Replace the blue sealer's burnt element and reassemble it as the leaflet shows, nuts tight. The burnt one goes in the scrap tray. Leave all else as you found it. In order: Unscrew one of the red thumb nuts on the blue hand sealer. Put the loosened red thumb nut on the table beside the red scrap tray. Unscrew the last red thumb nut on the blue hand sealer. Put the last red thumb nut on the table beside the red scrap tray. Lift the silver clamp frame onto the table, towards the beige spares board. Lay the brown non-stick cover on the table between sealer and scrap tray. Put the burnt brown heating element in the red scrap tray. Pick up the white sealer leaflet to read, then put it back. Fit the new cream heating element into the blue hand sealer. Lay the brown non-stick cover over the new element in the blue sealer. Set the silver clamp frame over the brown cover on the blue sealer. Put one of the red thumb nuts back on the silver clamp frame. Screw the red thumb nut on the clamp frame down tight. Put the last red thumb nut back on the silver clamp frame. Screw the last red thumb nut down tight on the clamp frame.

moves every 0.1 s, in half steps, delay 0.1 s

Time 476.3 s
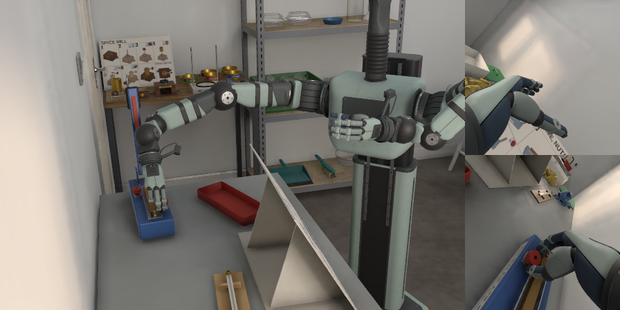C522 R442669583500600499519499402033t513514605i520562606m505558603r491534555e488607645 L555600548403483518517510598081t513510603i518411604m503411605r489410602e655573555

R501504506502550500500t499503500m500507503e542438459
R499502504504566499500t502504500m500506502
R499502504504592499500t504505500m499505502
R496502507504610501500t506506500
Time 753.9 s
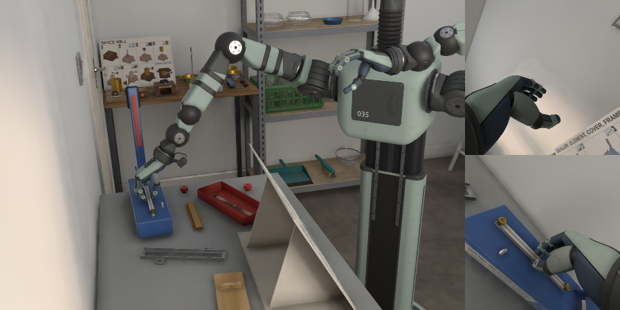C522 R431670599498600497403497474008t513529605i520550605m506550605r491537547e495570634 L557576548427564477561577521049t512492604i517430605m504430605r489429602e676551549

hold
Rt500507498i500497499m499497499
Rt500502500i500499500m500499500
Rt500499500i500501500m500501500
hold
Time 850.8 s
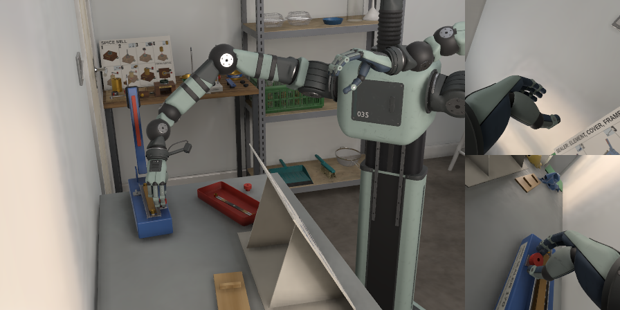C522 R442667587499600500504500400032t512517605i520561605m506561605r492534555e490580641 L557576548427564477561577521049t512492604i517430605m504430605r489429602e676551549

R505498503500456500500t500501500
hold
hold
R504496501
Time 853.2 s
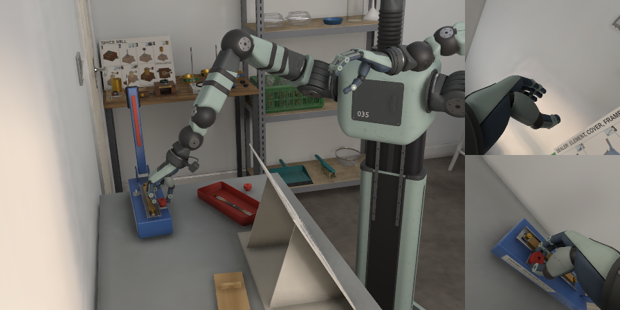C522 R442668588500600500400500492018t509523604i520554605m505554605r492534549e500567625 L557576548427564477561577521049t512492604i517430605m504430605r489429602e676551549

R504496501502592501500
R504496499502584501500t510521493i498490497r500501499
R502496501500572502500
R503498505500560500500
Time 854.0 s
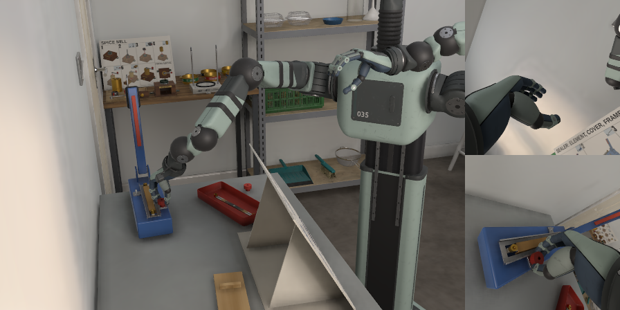C522 R443668587500600500428500570018t508524604i520554605m506555605r492536547e506583606 L557576548427564477561577521049t512492604i517430605m504430605r489429602e676551549

hold
hold
hold
Rt510521493i498488496m499492497
Rt505511497i499494498m500496498
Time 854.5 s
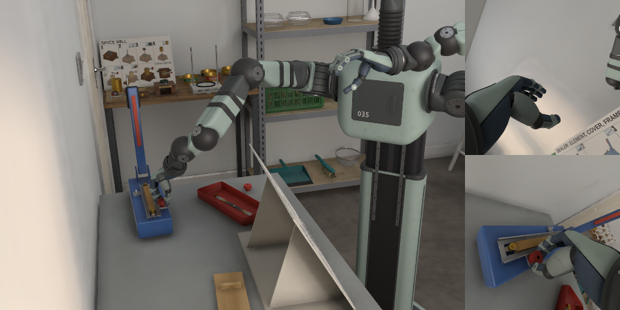C522 R443668588500600500428500569017t511524604i520554605m505553604r492536547e506583606 L558576548427564477560577521049t512492604i517430605m504430605r489429602e676551549

R500498500500498500500t500499500i500499500m501500500
R500498500500488500500i500501500m501501500
R500498500500476500500
R502498500500462500500t501500500i500501500m500501500
R502498500500450500500t501499500i500501500
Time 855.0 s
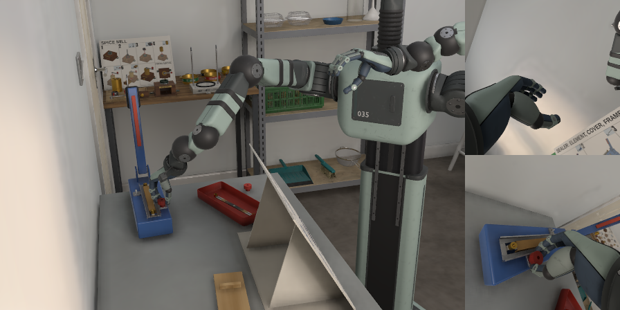C522 R443668588500600500422500563021t510522604i520556605m506555605r492536547e505581608 L558576548427564477560577521049t512492604i517430605m504430605r489429602e676551549

R502498500498438499500t501495500i500505500m500504500
R500498502498428499500t502494500i499505500m500506500r500499504
R500498502498420499500t502497500m499506500r500498505
R500498502500418500500m500503500r500498506
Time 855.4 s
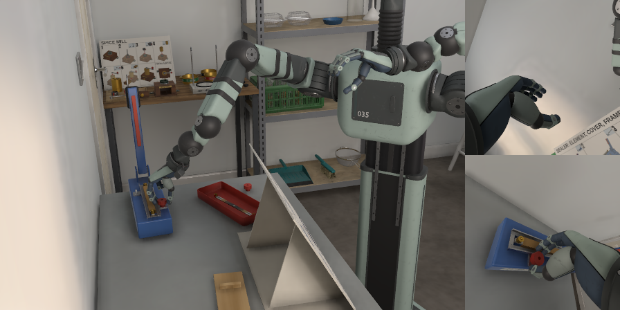C522 R442667587500600500403500524029t511518604i520560605m506559605r492535547e503571617 L558576548427564477560577521049t512492604i517430605m504430605r489429602e676551549

R502498501500436500500m500500501r500499505
R502498501498468500500m500499500
hold
Rr500500501
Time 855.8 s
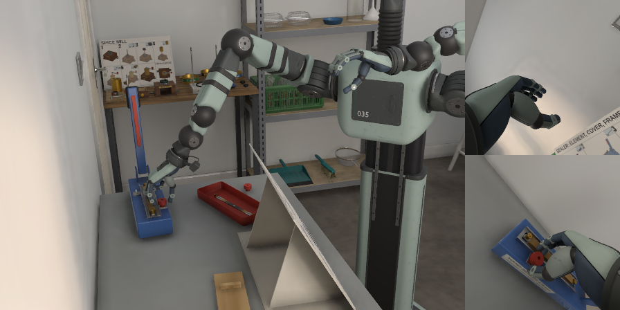C522 R442667588500600500402500480032t512517604i520562606m505562605r492533554e500567626 L557576548427564477561577521049t512492604i517430605m504430605r489429602e676551549

R502498501500500500500
hold
hold
R502498501
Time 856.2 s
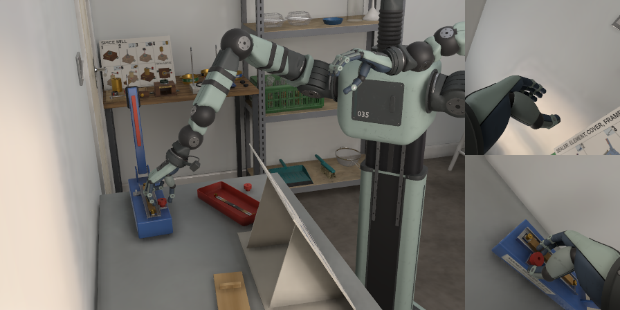C522 R442667588500600500402500479032t512517604i520562606m505561605r492533555e500567627 L557576548427564477561577521049t512492604i517430605m504430605r489429602e676551549

hold
R502498501
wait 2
R500498502t500503500i500496500m500497500
R500498502500502500500t500505500i500494500m500496500
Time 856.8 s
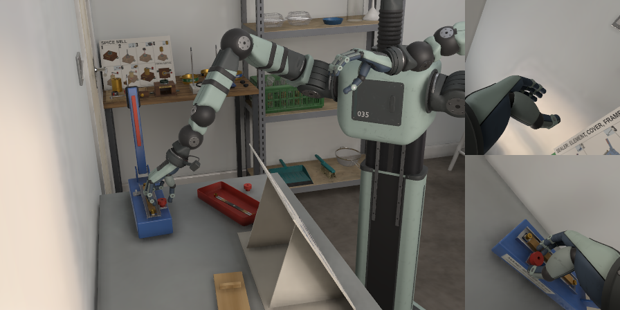C522 R442667588500600500402500480031t512517604i520562606m505561605r492533555e500567627 L557576548427564477561577521049t512492604i517430605m504430605r489429602e676551549

R502500501500504500500m500496500
R502498501500506500500t500504500i500494500m500496500
R502498501500518500500t500499500m500496500
R502498501500534500500t501502500i500498500m500499500
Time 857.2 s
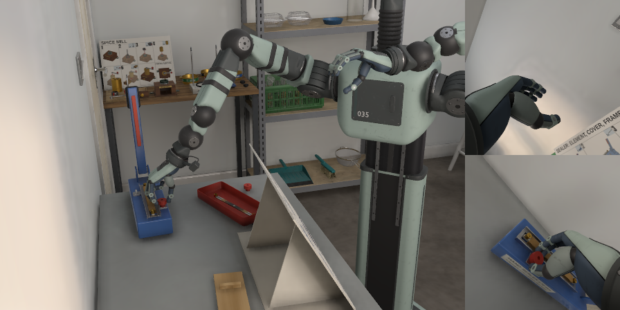C522 R442667588500600500401500484022t512521604i520555606m505556605r492533555e500567626 L558576548427564477561577521049t512492604i517430605m504430605r489429602e676551549

R502498501502560500500t501510497i499495498m500497498r500501499
R502498501502580501500t502518495i499492497m500494497r500500497
R504498501500584502500t503520494i499490497m500493497
R503498503500578502500t505517495i499492497m500494498r500500498
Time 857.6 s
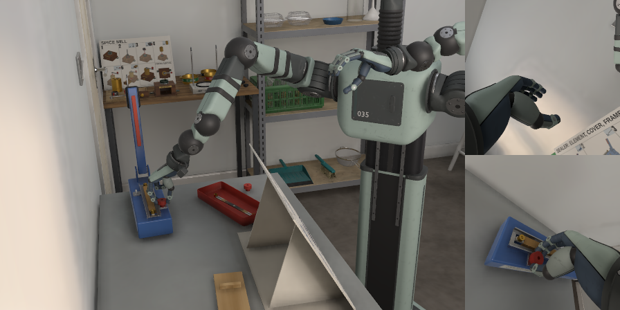C522 R442668588500600500404500529019t509523604i520554605m505555604r492534553e503571617 L558576548427564477561577521049t512492604i517430605m504430605r489429602e676551549

R501498504500568502500t507518495i498491497m500493498r500500498
R501498506502556501500t508520494i497490497m499492497r500500498
R503498505500532500500t509520493m499491496r500500498
R503498505500512500500r500500498
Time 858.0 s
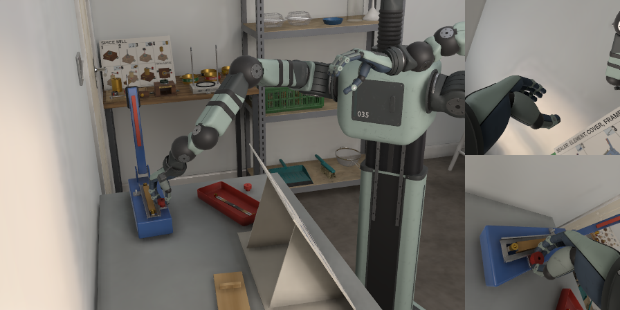C522 R443668587500600500427500568017t507524604i521553605m505555605r492534551e505582607 L557576547427564477561577521049t512492604i517430605m504430605r489429602e676551549

Rt511519493i498490496r500500498
hold
R500498502
Rt509519493i497488496m500494498r500501499
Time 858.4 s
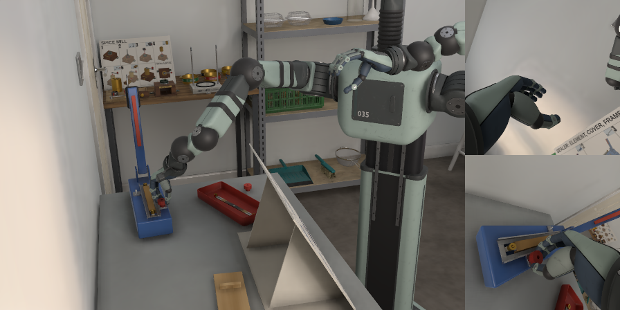C522 R443668588500600500428500570017t510524603i521554605m505553604r492534549e506583606 L558576548427564477560577521049t512492604i517430605m504430605r489429602e676551549

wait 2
Rt508515495i498491497m500496498
Rt503505499i500497499m500499499
Rt500499500i501500500m500501500
Ri500501500
Rt501500500m500501500
Rt501500500i500501500m500501500
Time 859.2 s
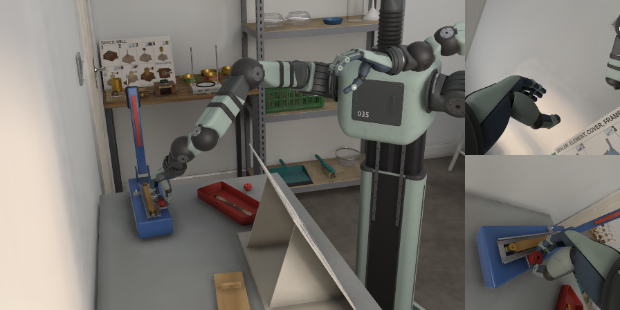C522 R443668588500600500428500570021t509522604i520556605m505554604r492535548e506583606 L558576548427564477560577521049t512492604i517430605m504430605r489429602e676551549

Rt501498500i500503500m500503500
Rt502493500i500507500m500508500r500499502
Rt503492500m500508501r500499505
Rt503495501
Rt502499501r500500504
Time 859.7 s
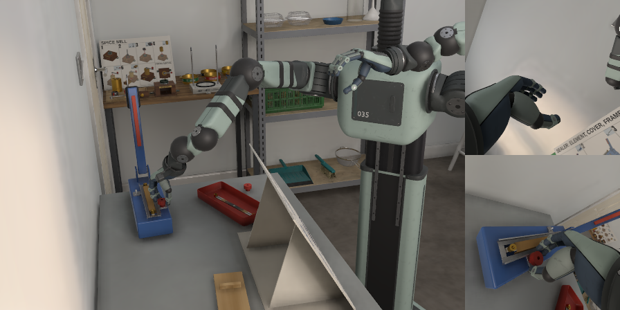C522 R443668588500600500428500570033t511516604i520562605m505561604r492534550e506583606 L558576548427564477561577521049t512492604i517430605m504430605r489429602e676551549

R502492501r500500503
R502482501
R503472503
R508466508r500500501
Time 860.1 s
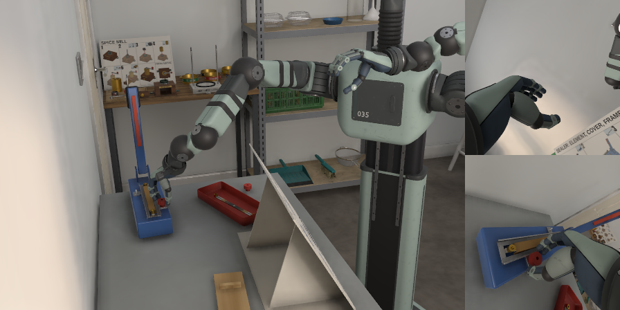C522 R443666588500600500428500570036t512515605i520563605m505563605r492533555e506582606 L558576548427564477561577521049t512492604i517430605m504430605r489429602e676551549

R532478531500508500500
R563494555500514500500
R578504570500516500500
R581506571500516500500
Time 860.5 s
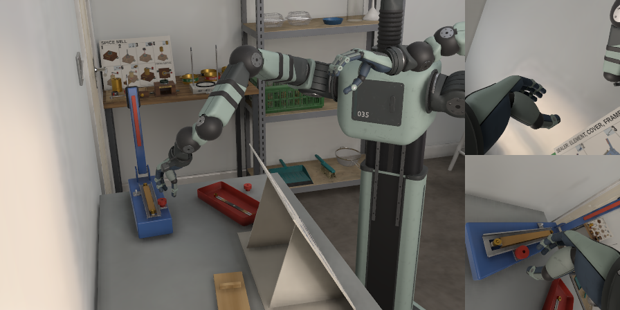C522 R449662593500600500432500573036t513515605i520563605m505563605r492533555e505574611 L558576548427564477561577521049t512492604i517430605m504430605r489429602e676551549

R579506572500518498500
R578506570500518498500
R578506570500518498500
R580504569500518500500
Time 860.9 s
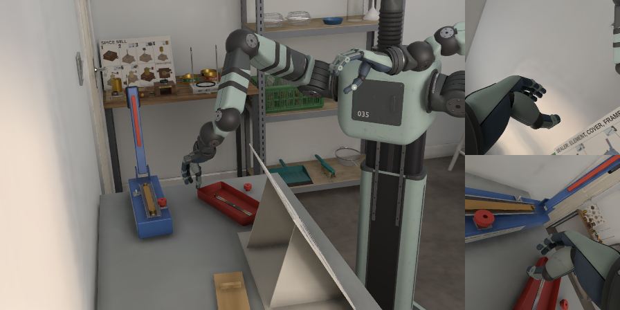C522 R466664608499600500442500581036t513515605i520563605m505563605r492533555e503566622 L558576548427564477560577521049t512492604i517430605m504430605r489429602e676551549

R579504572500518500500
R579506572500516500500
R578506570500516498500
R578506570500518498500
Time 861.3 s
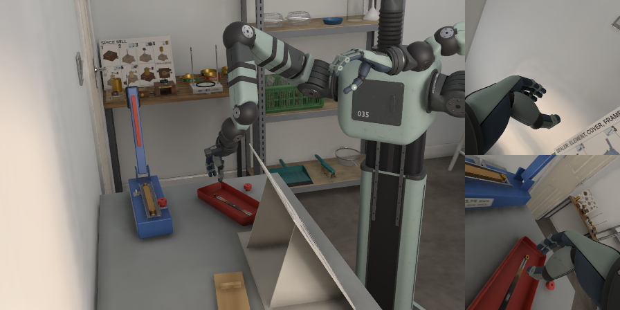C522 R482665623499600500452500588036t513515605i520563605m505563605r492533555e501562630 L558576548427564477560577521049t512492604i517430605m504430605r489429602e676551549

R578508570500520498500e486506528
R574516567500520500500e484518518
R558540552500520500500
R541560535500520498500
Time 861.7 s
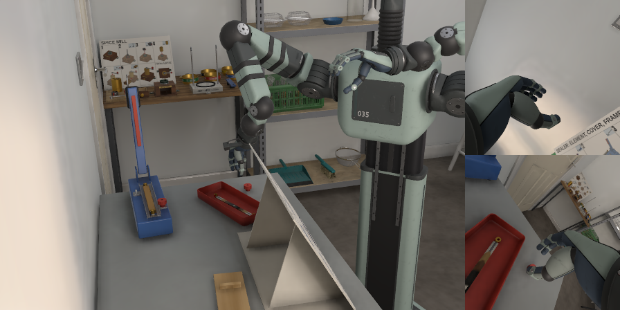C522 R498667637499600499464500593036t513515605i520563605m505563605r492533555e499563636 L558576548427564477560577521049t512492604i517430605m504430605r489429602e676551549

R521544520
R508516506502504500500
hold
R502498501
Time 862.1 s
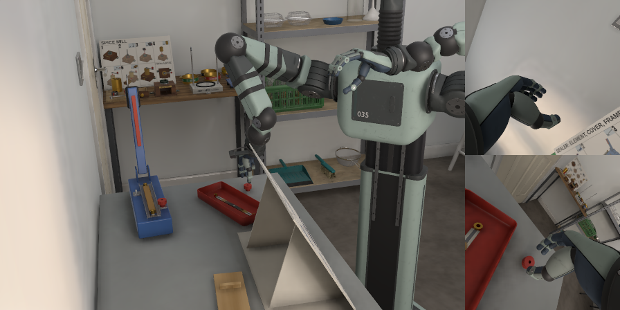C522 R503676641499600499473500596036t513515605i520563605m505563605r492533555e496571633 L557576548427564477561577521049t512492604i517430605m504430605r489429602e676551549

R502500501
R502512501
R504524501
R504528501
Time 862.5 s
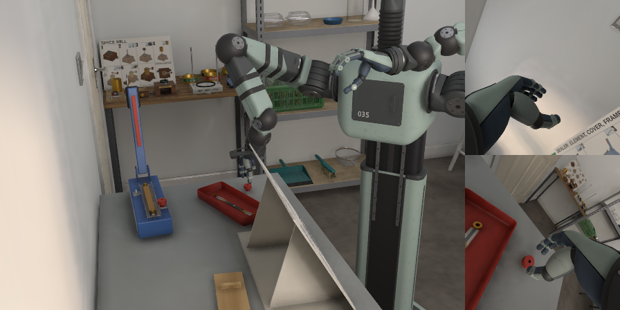C522 R503677641499600500473500596036t513515605i520563605m505563605r492533555e495572632 L558576548427564477560577521049t512492604i517430605m504430605r489429602e676551549

R502524501
R500518502
R500510502
R502504501
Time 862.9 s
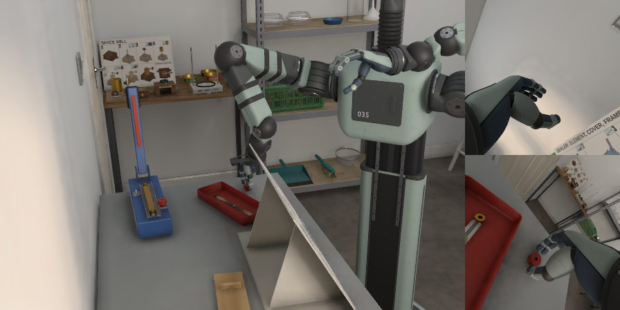C522 R504682641499600500473500596036t513515605i520563605m505563605r492533555e495576629 L557576548427564477561577521049t512492604i517430605m504430605r489429602e676551549

hold
hold
Rt500503500i500498500m500499501
Rt500506500i500495500m500496501
Rm500495500
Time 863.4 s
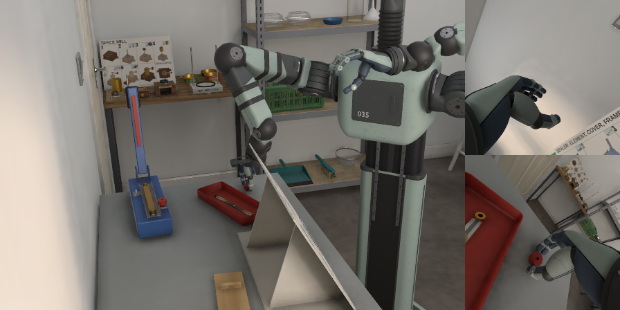C522 R504683641499600500473500596034t513516605i520562605m505563605r492533555e495577628 L558576548427564477560577521049t512492604i517430605m504430605r489429602e676551549

Rt500505500i500495500m500494500
Rt500505500i500495500m501494500
Rt500505500i500495500m501495500
Rt500500499i499500500m500494500
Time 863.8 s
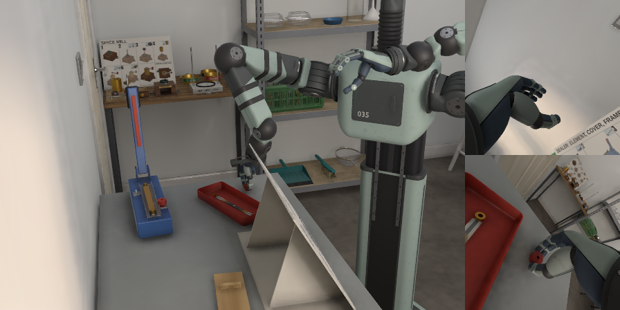C522 R504683641499600500473500596022t513522605i521556606m505556606r492533555e495577628 L558576548427564477560577521049t512492604i517430605m504430605r489429602e676551549

Rt500503499i499498499m500498499
Rt501508498i499496499m500498498r500500499
Rt501511498i500495499m500498498r500500497
Rm500497499
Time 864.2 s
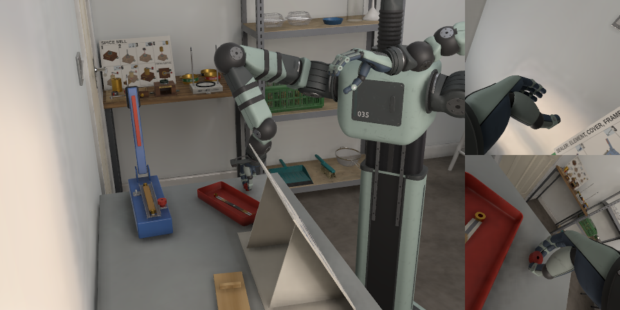C522 R504683641499600500473500596020t513522604i520556605m506554605r492534555e495577628 L558576548427564477561577521049t512492604i517430605m504430605r489429602e676551549

Rt500509498r500500497
Ri499495499
Rt501508498m499496499r500500498
hold
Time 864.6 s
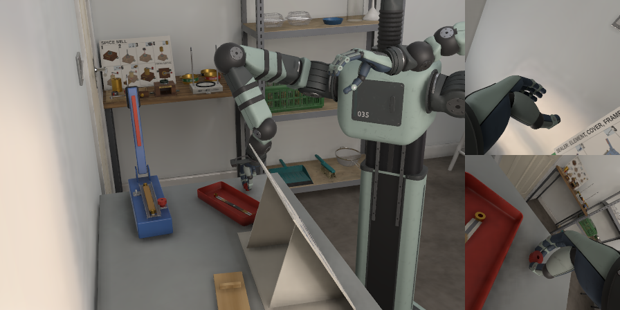C522 R504683641499600500473500596020t512523604i520556605m506555605r492534551e495577628 L558576548427564477561577521049t512492604i517430605m504430605r489429602e676551549

Rr500500498
R500498502
R500494502
R502490501r500501498
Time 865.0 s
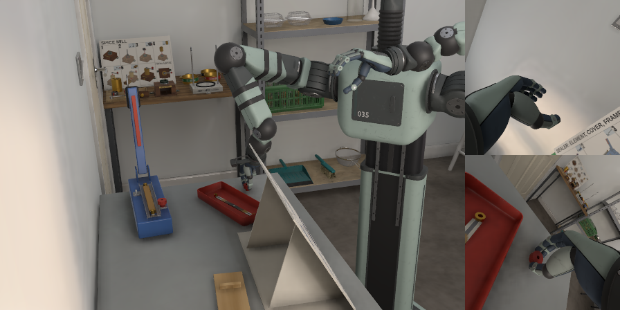C522 R504683641499600500473500596020t513523605i520556606m505554605r492534549e495577629 L558576548427564477561577521049t512492604i517430605m504430605r489429602e676551549

R502488501
R502486501t501509498
R502484501m500496498r500501499
R500482502i499494498
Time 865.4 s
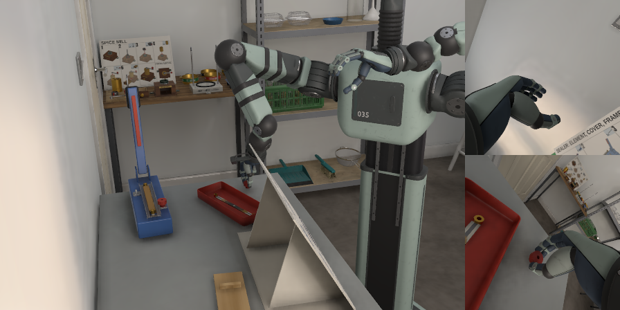C522 R504680641499600500473500596019t513523605i520556606m505554605r492535548e495575630 L558576548427564477560577521049t512492604i517430605m504430605r489429602e676551549

R500482502r500501499
Rt501510498
Rt501511497
hold
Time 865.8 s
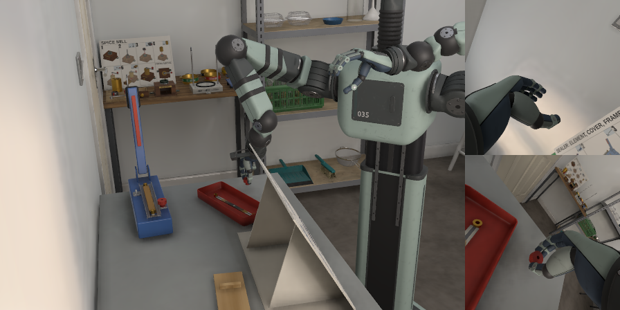C522 R504678642499600500473500596019t512523605i520555605m505554605r492536547e496572631 L558576548427564477560577521049t512492604i517430605m504430605r489429602e676551549

hold
Rt500511497m500496499
R502490500498498500500m500495499
R498454499498488500500i499493499e508464525
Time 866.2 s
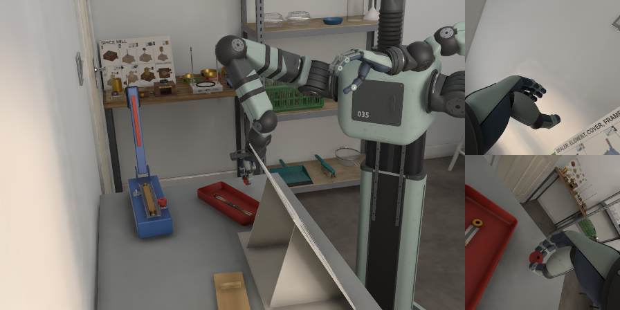C522 R504678641499600500473500596019t512523604i520556605m505555605r492536547e496572631 L558576548427564477561577521049t512492604i517430605m504430605r489429602e676551549

R489420496500478500500t501511497m500495498e522432540
R459424485500470500500e536422530
R428448474500468502500e532442521
R405472465500470502500
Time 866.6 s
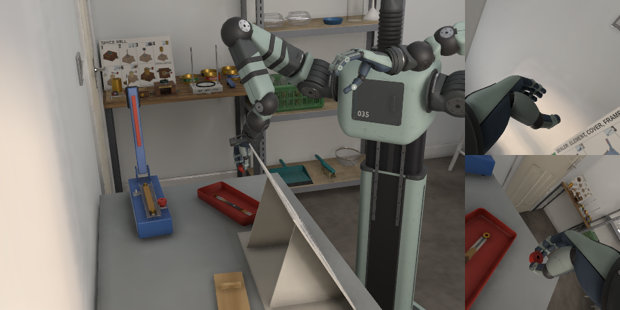C522 R498664639499600499457501590019t512523604i520555606m505554605r492536547e500560637 L558576548427564477560577521049t512492604i517430605m504430605r489429602e676551549

R398488461500470500500
R396496461500466500500
R398498463500458502500
R403496466500446502500
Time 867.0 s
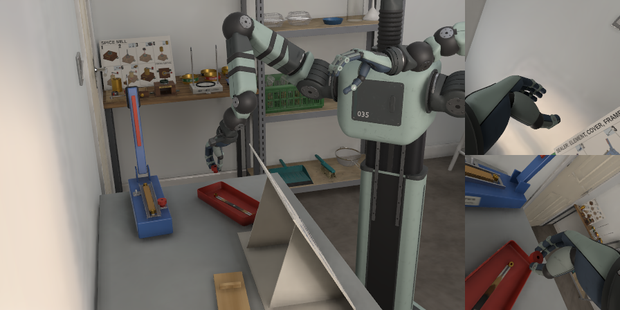C522 R476661631500600499437501578019t512523604i520555606m505554605r492536547e501557640 L557576548427564477561577521049t512492604i517430605m504430605r489429602e676551549

R410496466500438502500
R418496468500434502500
R428498472499432502500
R432498473499432502500
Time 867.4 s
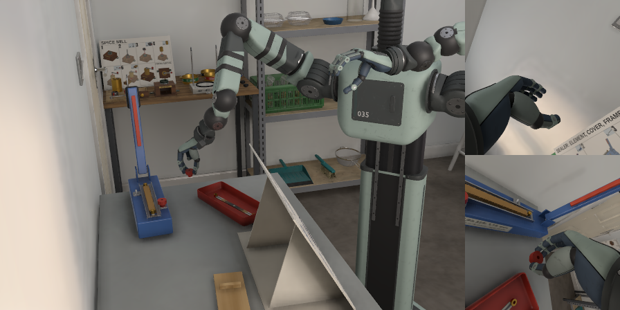C522 R457661625500600500410500543019t512523604i520555606m505554605r492536547e500558645 L558576548427564477560577521049t512492604i517430605m504430605r489429602e676551549

R436498474499432502500
R438498474500432500500
R438498474500432500500
R438496474500430500500
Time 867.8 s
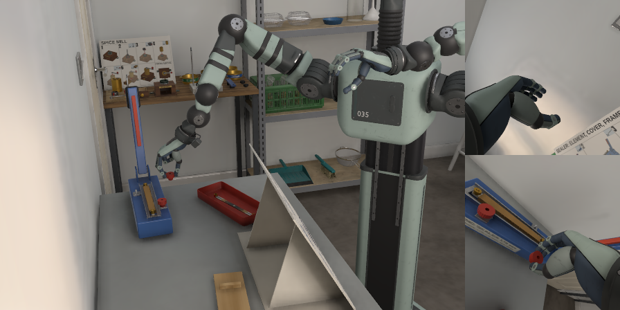C522 R442660619500600500400500495019t512523604i520555606m505554605r492536547e498561656 L557576548427564477561577521049t512492604i517430605m504430605r489429602e676551549

R439496476498430500500
R439498476498432500500
R441498475500432500500
R441498475500432502500
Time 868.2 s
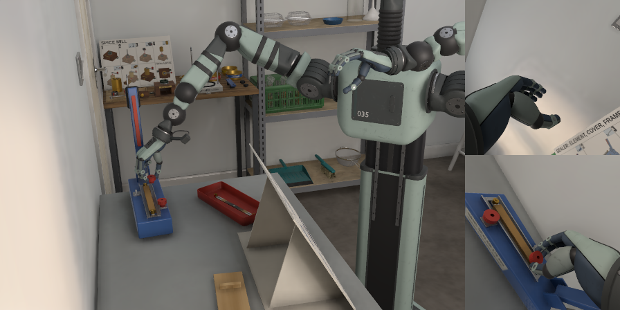C522 R429660614500600500415500448019t512523604i520555606m505554605r492536547e495567662 L557576548427564477561577521049t512492604i517430605m504430605r489429602e676551549

R443500477499436502500
R464508488498460500500
R489516498500486500500
R502510501t502511497
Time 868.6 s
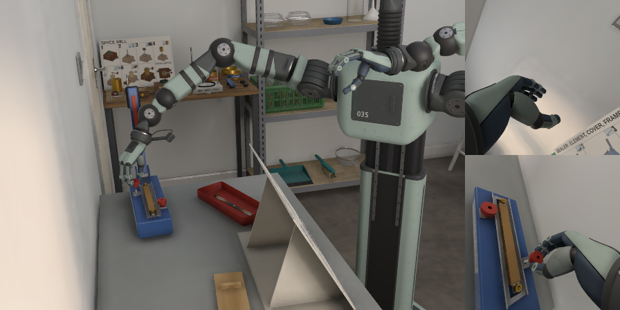C522 R419662610500600500439500421019t512523604i520555606m505554605r492536547e489578658 L557576548427564477561577521049t512492604i517430605m504430605r489429602e676551549

hold
R504498501
hold
hold
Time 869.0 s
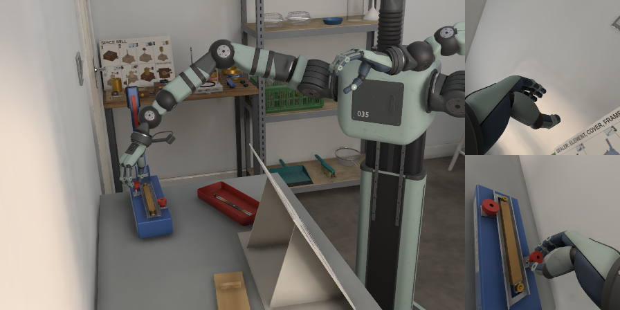C522 R419663611500600501439500421019t512523604i520555606m505554605r492536547e489579657 L558576548427564477560577521049t512492604i517430605m504430605r489429602e676551549

hold
hold
R503500503
R502502501
R502506501
